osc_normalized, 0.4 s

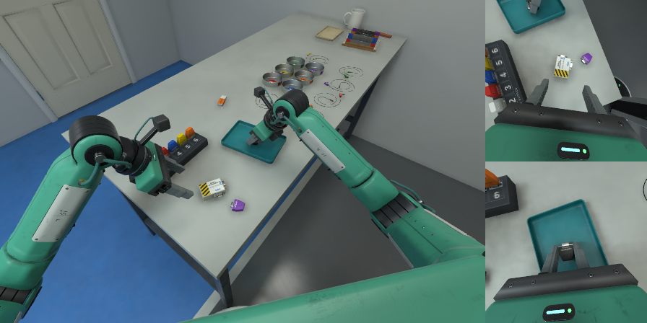R 669 -156 823, 40 35 -85, 66 -75 0, 30. L 472 64 907, 12 -53 -84, -98 -22 0, 70. Camera 131 -15 1352, 64 -12 -76, -19 -98 0

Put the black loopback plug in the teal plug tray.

[-0.002, 0.002, -0.010, 0.000, 0.000, 0.000, 0.63, -0.102, 0.115, 0.165, 0.000, 0.000, 0.000, -0.27]
